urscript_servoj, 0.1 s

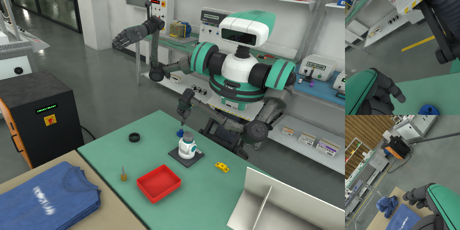R joints 34 56 35 130 58 -92 110, 442 -385 494, 82 55 -18, 52 -83 -19, 96, tips 15 -12 123, 21 106 124, 4 106 125, -13 107 122, -28 104 102. L joints 62 3 -66 95 87 -94 -75, 300 -146 92, 10 -14 -99, 92 40 4, 19, tips 15 -23 125, 15 -71 125, 7 -43 74, -10 -40 66, -22 -39 59. Torso joints 250. Base. Camera 1130 367 763, -68 -48 -55, -60 80 5
servoj([0.5971, 0.9751, 0.6042, 2.2655, 1.0145, -1.6133, 1.9208]) # right
rq_move(0) # right
set_thumb([0.015, -0.012, 0.123]) # right
set_index([0.021, 0.106, 0.124]) # right
set_middle([0.004, 0.106, 0.125]) # right
set_ring([-0.013, 0.107, 0.122]) # right
set_little([-0.028, 0.104, 0.102]) # right
servoj([1.0770, 0.0508, -1.1490, 1.6555, 1.5133, -1.6361, -1.3105]) # left
rq_move(204) # left
set_thumb([0.015, -0.023, 0.125]) # left
set_index([0.015, -0.071, 0.125]) # left
set_middle([0.007, -0.043, 0.074]) # left
set_ring([-0.010, -0.040, 0.066]) # left
set_little([-0.022, -0.039, 0.059]) # left
set_torso([0.250])
set_base([0.000, 0.000, 0.0000])

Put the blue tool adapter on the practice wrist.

servoj([0.5961, 0.9738, 0.6051, 2.2640, 1.0142, -1.6125, 1.9189]) # right
servoj([1.0834, -0.0006, -1.1737, 1.5419, 1.5306, -1.6652, -1.3107]) # left
set_thumb([0.015, -0.024, 0.125]) # left
set_ring([-0.010, -0.040, 0.065]) # left
set_little([-0.021, -0.039, 0.059]) # left
set_base([0.000, 0.000, 0.0003])
